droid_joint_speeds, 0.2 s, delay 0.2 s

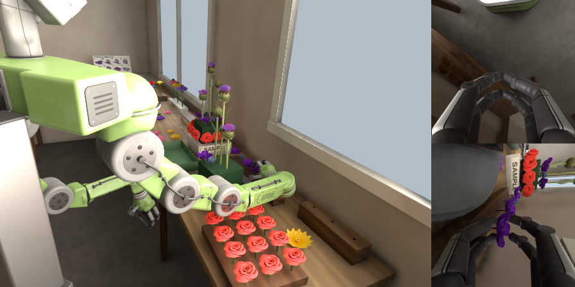R joints 30 38 12 35 95 -77 -66, 760 -331 928, 77 57 -29, 24 17 96, 20, tips 18 -17 147, 18 20 147, -18 18 147, -18 -19 147. L joints -15 -22 57 51 36 -91 -53, 466 55 703, 13 -19 -97, 6 98 -19, 0, tips 18 7 146, 18 -6 146, -18 -7 146, -18 6 146. Torso joints 693. Base. Camera -339 -569 1530, 85 35 -40, 40 -92 4

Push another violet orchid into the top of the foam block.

[0.00, -0.01, 0.02, 0.02, -0.01, 0.00, 0.03, 0.98, 0.000, -0.018, 0.001, 0.000, 0.015, 0.001, 0.000, 0.013, 0.001, 0.000, 0.014, 0.000, 0.00, 0.00, 0.00, 0.00, 0.00, 0.00, 0.00, 1.00, 0.000, 0.000, 0.000, 0.000, 0.000, 0.000, 0.000, 0.000, 0.000, 0.000, 0.000, 0.000, 0.000, 0.000, 0.000, 0.00]
